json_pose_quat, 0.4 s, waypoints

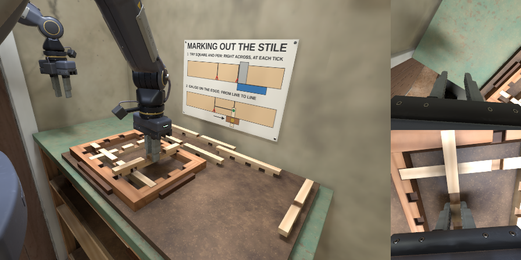R 456 -151 62, -1 0 -100, 1 100 0, 17. L 391 299 175, 0 0 -100, 51 -86 0, 32. Base. Camera 148 -560 341, 72 60 -36, 65 -76 5
{"right": {"position": [0.456, -0.151, 0.062], "rotation": [0.004, -0.003, -1.000, 0.000], "gripper": 0.017}, "left": {"position": [0.391, 0.299, 0.175], "rotation": [0.001, -0.964, -0.264, -0.001], "gripper": 0.032}, "base": [0.000, 0.000, 0.000]}

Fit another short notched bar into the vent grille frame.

{"right": {"position": [0.456, -0.151, 0.046], "gripper": 0.000}, "left": {"position": [0.391, 0.300, 0.175]}}
